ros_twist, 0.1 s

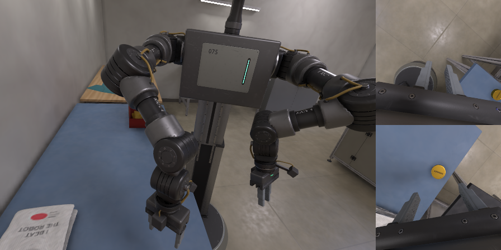R 579 -123 181, 0 0 -100, 42 91 0, 80. L 406 197 202, 21 22 -95, 72 -69 0, 28. Base. Camera 913 -84 714, -89 -4 -46, -11 99 12

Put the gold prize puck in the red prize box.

right_twist: {linear: {x: -0.002, y: 0.000, z: -0.055}, angular: {x: 0.00, y: 0.00, z: 0.00}}
right_gripper: {position: 0.080}
left_twist: {linear: {x: 0.000, y: 0.000, z: 0.000}, angular: {x: 0.00, y: 0.00, z: 0.00}}
left_gripper: {position: 0.028}
cmd_vel: {linear: {x: 0.000, y: 0.000}, angular: {z: 0.00}}
